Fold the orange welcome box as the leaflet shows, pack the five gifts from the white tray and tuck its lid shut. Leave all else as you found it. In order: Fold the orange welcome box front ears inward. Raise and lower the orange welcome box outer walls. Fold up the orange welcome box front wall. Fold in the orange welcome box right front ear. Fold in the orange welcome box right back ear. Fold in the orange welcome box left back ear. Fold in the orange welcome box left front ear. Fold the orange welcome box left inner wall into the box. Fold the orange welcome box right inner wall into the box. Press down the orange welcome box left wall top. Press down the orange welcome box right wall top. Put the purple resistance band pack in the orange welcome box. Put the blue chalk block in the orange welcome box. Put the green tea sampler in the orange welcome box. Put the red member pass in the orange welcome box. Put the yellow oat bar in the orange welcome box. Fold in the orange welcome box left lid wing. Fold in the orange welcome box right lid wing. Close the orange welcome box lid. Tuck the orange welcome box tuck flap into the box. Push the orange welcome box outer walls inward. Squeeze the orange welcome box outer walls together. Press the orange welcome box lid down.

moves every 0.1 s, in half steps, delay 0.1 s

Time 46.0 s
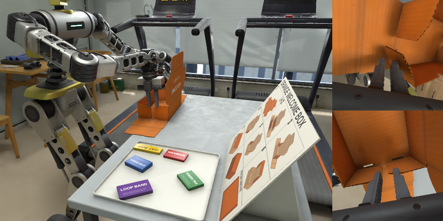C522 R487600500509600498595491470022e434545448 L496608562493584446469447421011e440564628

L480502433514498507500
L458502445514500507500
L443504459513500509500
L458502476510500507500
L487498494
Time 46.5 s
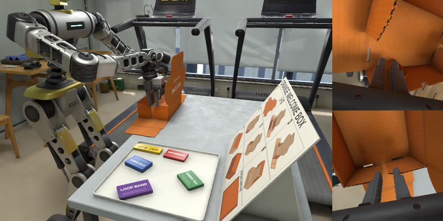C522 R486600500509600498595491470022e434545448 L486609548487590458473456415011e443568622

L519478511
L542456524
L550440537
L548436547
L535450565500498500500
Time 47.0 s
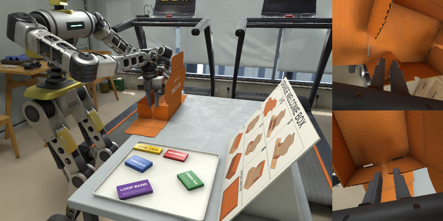C522 R486600500509600498595491470022e434545448 L494598554487590458473456414011e449562624

L517470582500496500500
L502488593500496500500
L494500598500496500500
L491506598499496502500
L491506598501496503500
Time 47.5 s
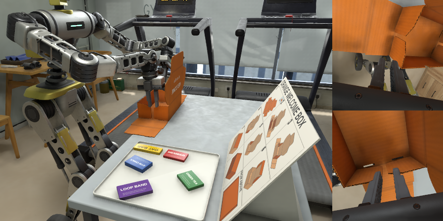C522 R486600500509600498595491470022e434545448 L495592578489590458476456413011e439552639

L491506598502494501500e454462546
L491506595
L495504564500498500500
L500502524
hold
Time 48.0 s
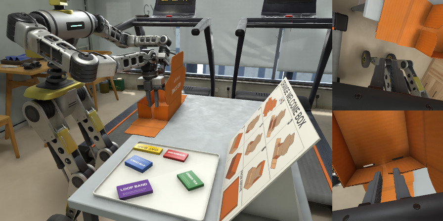C522 R486600500509600498595491470022e434545448 L492592600490590457479456413011e430544648

hold
hold
hold
L503506499
hold
hold
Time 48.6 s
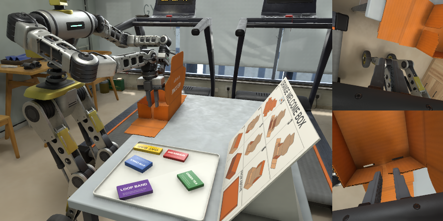C522 R486600500509600498595491470022e434545448 L492593600490590457479456413011e430544647

hold
L497524501489488502540
L492548504479478503540
L487558508474474502540
L489554509474474499518
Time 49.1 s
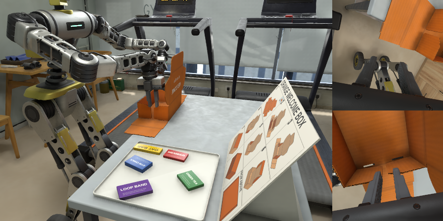C522 R487600500509600498595491470022e434545448 L490601600496583445490445417052e423550647

L489554509473474501500
L490556508474474502500
L489562505474474502500
L492570504477476501500
L501582498484484501500
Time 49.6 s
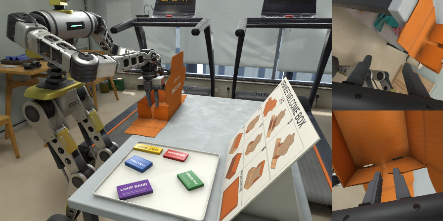C522 R486600500509600498595491470022e434545448 L487617603511567427509426433059e411563641

L515586486490492500500
L537564474
L552530470
L551494472500502500500
L537466474498504499500
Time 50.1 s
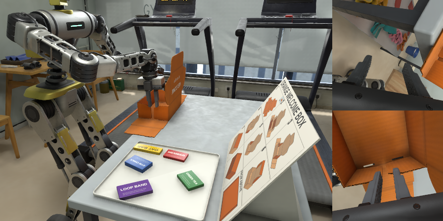C522 R487600500509600498595491470022e434545448 L496629597513563424511423438059e421570631

L520446478496508499500
L506436480493512500500
L501434477493516500500
L499434470490518500500
L497440462490520500500
